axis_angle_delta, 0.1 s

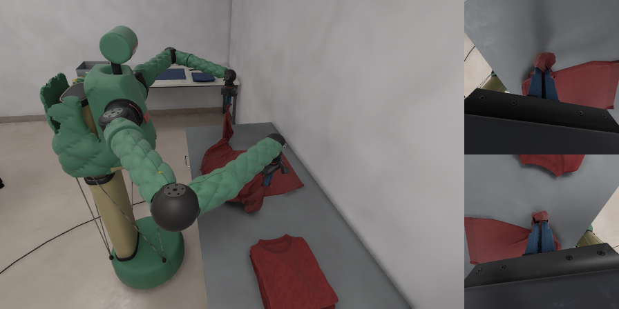R 679 -430 1105, 0 0 -100, -85 -53 0, 4. L 677 428 1106, 0 0 -100, 85 -53 0, 4. Base. Camera 317 -1151 1814, 21 79 -58, 98 -21 5

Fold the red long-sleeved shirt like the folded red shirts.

right position: 0.4 0.9 0.5; rotation: 0.01 0.02 1.00 10.0; gripper: 0.3
left position: 0.5 -0.9 0.5; rotation: -0.03 -0.04 -1.00 10.0; gripper: 0.2
base: 0.0 0.0 0.0
